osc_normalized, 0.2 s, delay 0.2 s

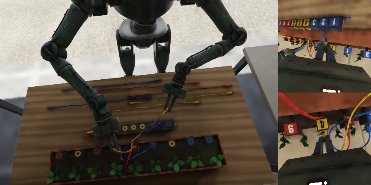R 678 -196 985, 84 22 -50, -25 97 0, 11. L 517 69 945, 76 -40 -50, 47 88 0, 11. Base. Camera 754 -61 1729, -40 0 -92, 9 100 -4

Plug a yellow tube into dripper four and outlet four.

[-0.002, -0.001, -0.005, 0.000, 0.000, 0.000, 0.99, 0.000, 0.000, 0.000, 0.000, 0.000, 0.000, 1.00, 0.000, 0.000, 0.000]
